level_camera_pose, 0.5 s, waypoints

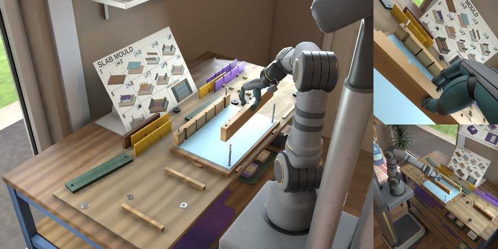R 203 712 1160, 0 100 1, -82 -1 57, 15, tips 13 25 104, 19 53 106, 4 53 105. Base. Camera 879, 0 56 83, 100 1 0
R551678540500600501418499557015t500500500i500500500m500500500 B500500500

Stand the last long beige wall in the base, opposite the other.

R555677534501600500418501558001t501513496i499493498m500496498
